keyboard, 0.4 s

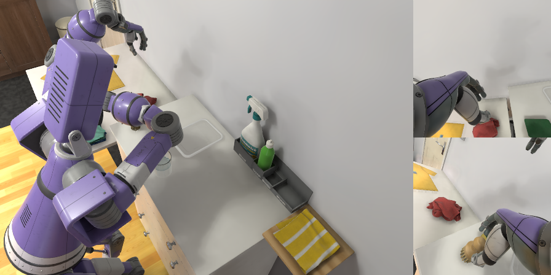R -302 926 974, 5 99 11, 46 -12 88, 54, tips 15 13 124, 24 82 126, 7 80 126, -10 40 66. L -263 684 1110, 7 100 -5, -52 0 -85, 32, tips 15 -23 124, 23 -70 126, 6 -70 125, -10 -40 66. Base. Camera 1955, 2 74 67, 100 -2 0

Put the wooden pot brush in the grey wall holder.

R> d1 f20 w1 x15 thumb 0 5 0 index 0 -7 0 middle 0 -8 0
